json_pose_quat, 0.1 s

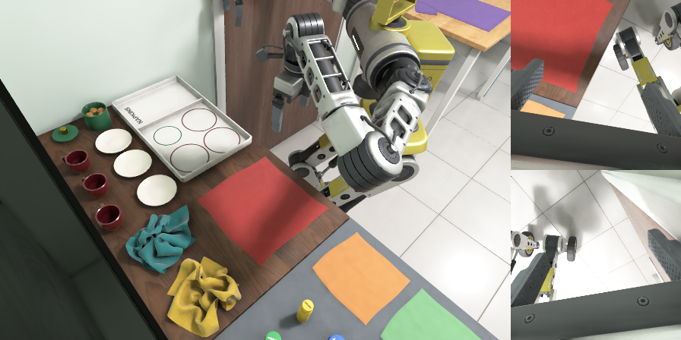R 453 -310 211, 0 -1 -100, 34 -94 1, 110. L 303 218 222, 0 0 -100, -63 -78 0, 110. Base. Camera 433 846 750, -6 -65 -76, -100 3 5
{"right": {"position": [0.453, -0.310, 0.211], "rotation": [0.004, 0.985, 0.173, -0.002], "gripper": 0.110}, "left": {"position": [0.303, 0.218, 0.222], "rotation": [0.001, -0.943, 0.334, 0.001], "gripper": 0.110}, "base": [0.000, 0.000, 0.000]}

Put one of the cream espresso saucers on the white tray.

{"right": {"position": [0.452, -0.308, 0.211], "rotation": [0.004, 0.985, 0.174, -0.002]}, "base": [0.000, 0.000, 0.001]}
